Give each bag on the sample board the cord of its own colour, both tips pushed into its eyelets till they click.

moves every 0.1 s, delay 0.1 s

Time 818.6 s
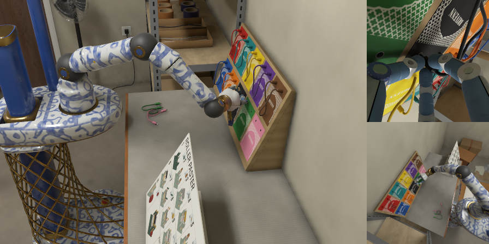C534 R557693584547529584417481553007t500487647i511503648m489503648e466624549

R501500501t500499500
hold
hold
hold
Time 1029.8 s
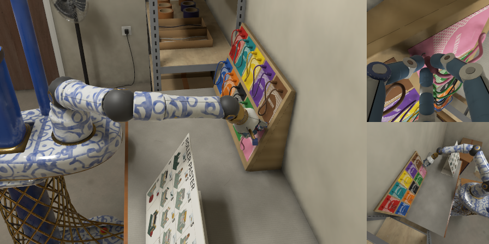C534 R565691523550569553414531541009t500486647i512505648m490503648e456632468

R503501501
hold
hold
hold
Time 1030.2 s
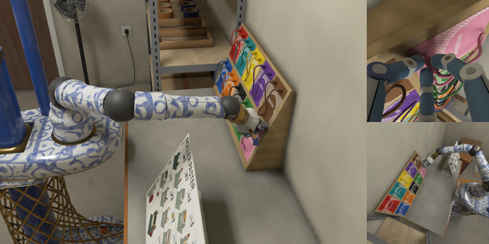C534 R565692523550569553414531541009t500486647i512506649m490503648e457633468

hold
R501501501
R502501501
R503501501
R503500500
R503500499
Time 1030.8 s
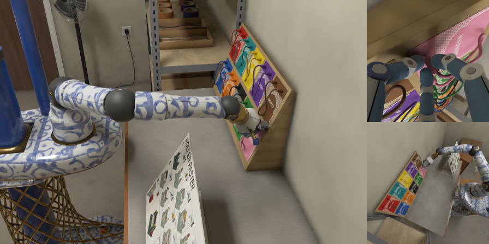C534 R566692524550569553414531540009t500486647i512507649m490504648e458633469

R503501499
R502502500
R501503500
R501502501
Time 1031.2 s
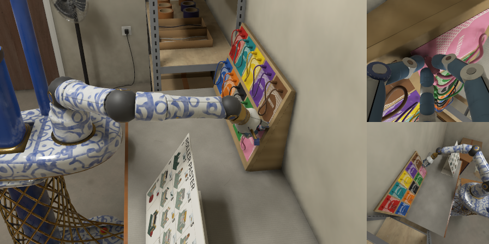C534 R566692523550569553414531540009t500486647i512507649m491504648e458633469

R502501501
hold
hold
hold
R503501501
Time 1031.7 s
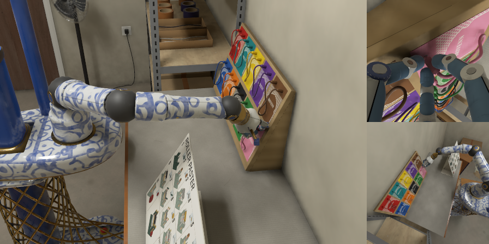C534 R566692523550569553414531540009t500486647i512507649m491504648e458633469

hold
hold
hold
Ri496498498m504499498
Ri500499500m501500500
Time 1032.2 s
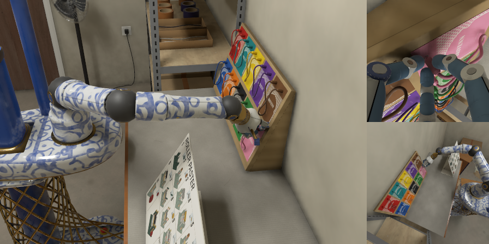C534 R566692523550569553414531541010t500486647i512508649m491504648e458633469

Rt500499500i501500500m499501500
Rt500498500i501501500m498501500
Rt500496501i501501500
Rt500495501i502502500m497502500
Rt500491501i505503499m493505500
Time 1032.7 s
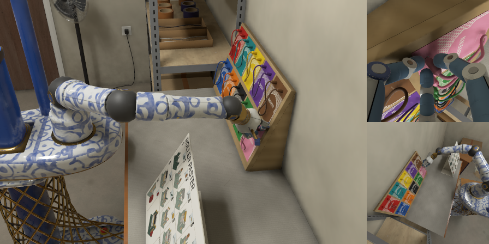C534 R567692523550569553414531541012t500487646i514509649m489505647e458634469

Rt500490501i503502498m495504499
Rt500490501i501500498m497503499
Rt500490503i499499499
R500500500499503496500t500490503
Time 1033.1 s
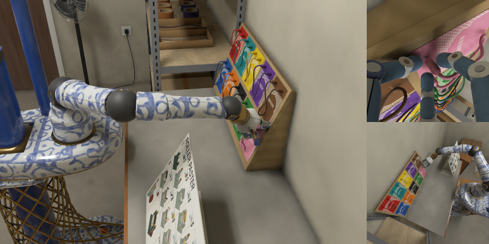C534 R567692524550569553414531541021t500483644i517510647m484509647e458634469

R498501500497510489500t500490504
R495503502496515484500t500489504i499499500
R493506506496516482500t500490504m501500500
R494506506497516482500e510438565
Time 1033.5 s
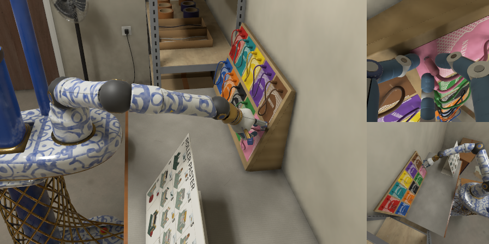C534 R566692524566562543426545550023t500478646i516509647m484509646e454623470

R496502503497517482500t500496502e515456571
R498499497496515485500t500502500
R499499496497508492500t500508498
R500500498498503498500t500510498
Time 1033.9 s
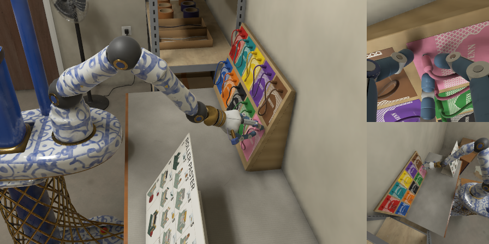C534 R564693525587543523452563562026t500472649i515509647m485509646e459605495

hold
hold
Rt500504500i495497500m504497500
Rt500505500
